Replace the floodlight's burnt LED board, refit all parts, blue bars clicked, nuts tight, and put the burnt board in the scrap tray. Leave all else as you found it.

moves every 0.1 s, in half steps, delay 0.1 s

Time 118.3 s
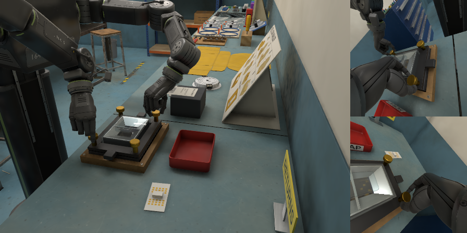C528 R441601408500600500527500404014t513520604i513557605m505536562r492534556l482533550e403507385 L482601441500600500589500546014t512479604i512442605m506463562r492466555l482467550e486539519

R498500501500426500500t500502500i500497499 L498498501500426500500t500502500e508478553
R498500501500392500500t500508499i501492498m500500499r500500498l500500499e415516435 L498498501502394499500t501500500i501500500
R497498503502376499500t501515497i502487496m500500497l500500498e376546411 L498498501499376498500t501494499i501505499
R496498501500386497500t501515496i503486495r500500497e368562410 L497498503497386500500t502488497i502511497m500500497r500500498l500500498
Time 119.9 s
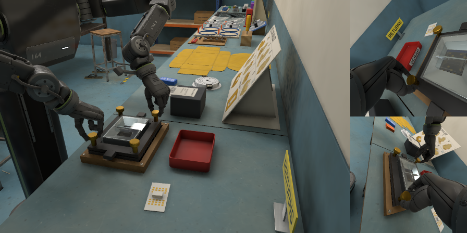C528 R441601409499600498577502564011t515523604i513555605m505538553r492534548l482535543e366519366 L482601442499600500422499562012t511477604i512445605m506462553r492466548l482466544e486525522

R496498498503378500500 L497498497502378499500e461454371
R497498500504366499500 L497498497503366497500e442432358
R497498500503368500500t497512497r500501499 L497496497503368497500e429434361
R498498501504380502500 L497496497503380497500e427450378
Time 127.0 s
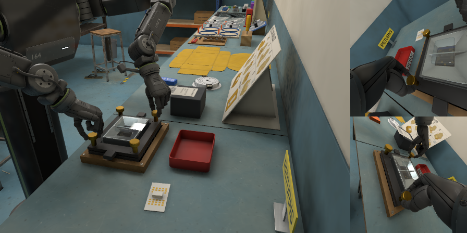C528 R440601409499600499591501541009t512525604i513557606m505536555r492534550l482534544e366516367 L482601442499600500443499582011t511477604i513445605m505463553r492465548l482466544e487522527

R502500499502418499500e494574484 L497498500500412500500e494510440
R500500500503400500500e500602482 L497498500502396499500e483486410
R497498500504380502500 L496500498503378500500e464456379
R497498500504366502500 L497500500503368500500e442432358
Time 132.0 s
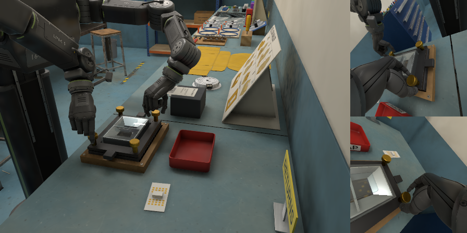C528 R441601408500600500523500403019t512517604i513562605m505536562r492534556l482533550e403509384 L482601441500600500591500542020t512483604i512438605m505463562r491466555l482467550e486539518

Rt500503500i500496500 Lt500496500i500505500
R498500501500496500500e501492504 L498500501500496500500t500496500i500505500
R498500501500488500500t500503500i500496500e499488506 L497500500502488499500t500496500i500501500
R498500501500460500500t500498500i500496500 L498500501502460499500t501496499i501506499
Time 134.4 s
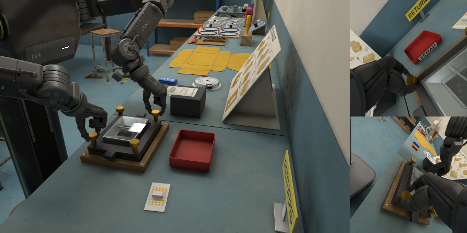C528 R441601408500600498530502595010t514525604i513557605m505537553r491535548l482535543e372530366 L482601442498600500401498510011t511477604i513444605m505462553r492464547l481465543e479516503

R498498501503402500500 L497496497503402497500e435462403
R498498501501440502500 L497496497503438497500
hold
hold
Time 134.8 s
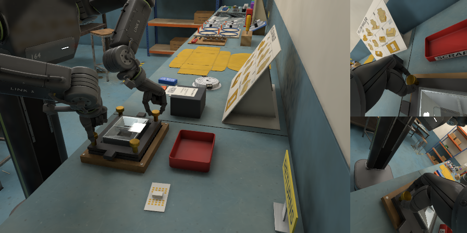C528 R441601408501600500480500598010t512525604i513557605m505537553r491535548l482535543e381532368 L482601442499600500408499461011t511477604i513444605m505462553r492464547l481464542e472511492

L500498497500498500500
Lt507486496
L498498501
hold
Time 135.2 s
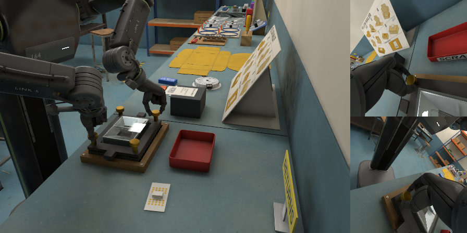C528 R441601408501600500477500597010t512524604i513557605m505537553r491535548l482535543e382532368 L482601442499600500410499457011t511477604i513444605m505462553r492464547l481464542e471511491

hold
hold
Rt501510497i502485495r500501499 Li502512497
R498498501500506500500t501505499i501493498 L500498497500506500500t502493499i500506499
R498498501500518500500t500499500i500501500r500499500 L501498494500518500500t499500500i499500500
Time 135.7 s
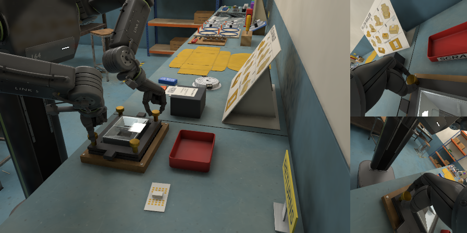C528 R441601408501600500477500597010t512524604i513557605m505537553r491535547l482535543e382532368 L482601442499600500410499457012t513477604i513444605m505462553r492464547l481464542e471511491

R498498501500546500500r500499500 L501498494500548500500t500501500i500499500
R498500501500578500500t500498500i500501500e443492485 L500498497502578499500t501502500i501499500
R498500501500608500500t500498500i500502500 L498498501502610499500t501502500i500499500e541500575
R498498501500626500500t500497500i500502500 L497498503500626500500t501503500i500497500e560526606
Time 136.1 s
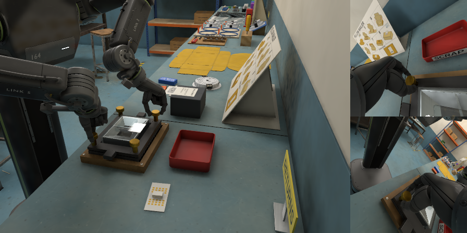C528 R441601408500600499506501600014t512522604i513560605m505537553r491535547l482535543e374531366 L482601441500600500401500485015t512479604i513442605m505462553r492464547l481464542e474509496

R498496504501628502500t500496500i500503500e424478490 L497498505498628501500t500503500i500497500e569550630
R499496506502620499500 L501498504497620500500t500503500i500497500m500501504r500502502l500501501e554548621
R499496506502612499500e452492496 L501498504497612500500i500498500m500500505r500502505l500502504e541546612
R497498505503606497500t500498500i500499500m500500502r500500501l500500501e461514496 L500498503499608498500t500502500i500498500m500500505r500502505l501503504e527532595
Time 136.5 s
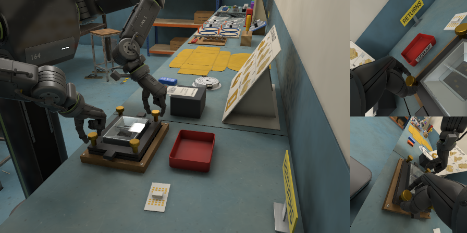C528 R441601408499600498564502577018t512519604i513563605m505537553r491535547l482535543e365527365 L482601441499600501412499547019t513482604i513439605m505463554r492465547l481465543e482514512

R498498504502606499500m500499503 L500500503500606500500m500500505r500500503l501501505e519532583
R501498502502600499500r500500502 L501500502500598500500m500501504r500500502e512524561
R503498500500588497500m500500501l500500501 L501498502498586501500r500500502
R503496500500578497500m500500503r500499502l500500502 L501498502497576500500m500500502l500500502
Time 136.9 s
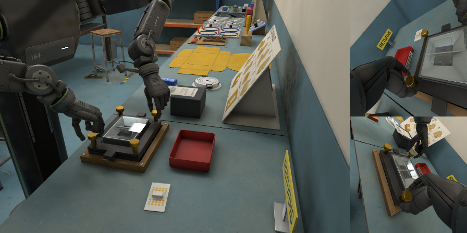C528 R440601409498600500596502527019t512517604i513562605m505536555r491535549l482535544e359530364 L482601442500600502455498589021t512484604i513437605m505463561r492466552l482467548e486519526

R501496502500570497500t501499501m500500505r500498503l501498504 L501498502497570500500r500500502e490464485
R500498500500570497500m500500505r500498503 L502498499497568500500
R500498500499572498500m500500504l500500502 L503496497497570500500
R501500502500576500500i499501500r500500502l500500501 L502496499497574500500
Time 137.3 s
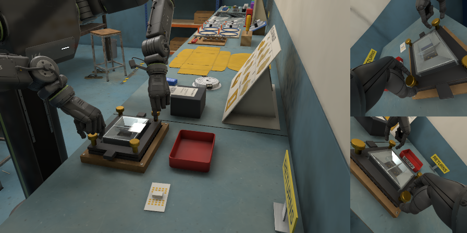C528 R440601408499600500599501484020t512516605i513562605m505536560r492533552l482533548e363534364 L482601442500600501496499600021t512484604i513437605m505463562r492466555l482467550e485515526

R501498504500580500500l500500501e581494513 L498498504498580501500e514578530
R501500510501590502500l501499502e623432533 L499498506498592501500e511598501
R499500506500604503500r500501501l500500501e664362569 L497498503498608501500
R499498498497612503500l500500501e670340598 L497500503498614501500
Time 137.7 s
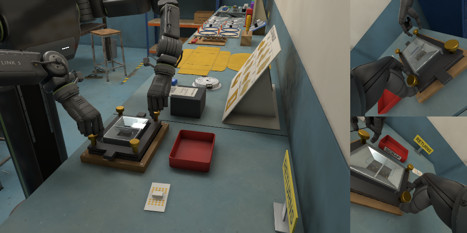C528 R441601409500600502582501442021t513516605i512563605m505536562r492533554l482533549e375534366 L482601441501600501540499592021t512484604i513437605m505463562r492466555l482467550e487528529

R498496491494612502500r500501501e645364608 L498500504498610501500
R496494493496592501500e598412590 L497498503498588501500
R496494495497558500500r500500501e555456553 L494496499500556500500
R496498498498526501500
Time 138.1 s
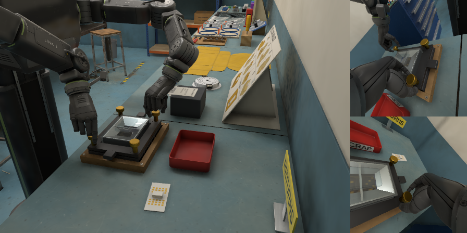C528 R441601409500600501534501406021t513516605i512563605m505536562r492534555l482533550e399511381 L483601442500600500586500552021t512484604i513437605m505463562r492466555l482467550e487539521

hold
hold
L500500503
R498498501
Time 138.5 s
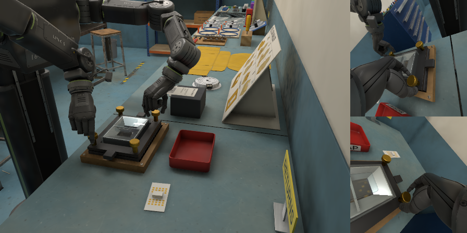C528 R441601408500600500523500403021t513516605i512563605m505536562r492534556l482533550e402509384 L482600441500600500591500541021t512484604i513437605m505463562r492466555l482467550e486539518

hold
hold
L498500501
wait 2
R498498501500496500500t500506500i500494500e502492506 L498498501500496500500t500496500i500505500
R498498501500494500500e502486509 L498498501500492500500
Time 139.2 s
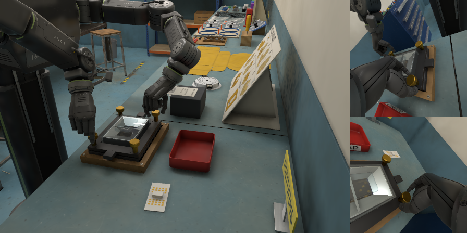C528 R441601408500600500523500403021t513516605i512563605m505536562r492534556l482533550e402509384 L482601441500600500591500542021t512484604i513437605m505463562r492466555l482467550e486539518

R498498501500494500500t500506500i500494500e502486509 Lt500496500i500506500
R498498501500496500500i500494500e501492504 Lt500497500i500506500
R498500501500494500500t500500499i501494500e502492506 L497498500500496500500t500497500i500503500
R497500500500488500500t500504499i501496499e499488506 L497500500500488500500t500497500i500500499
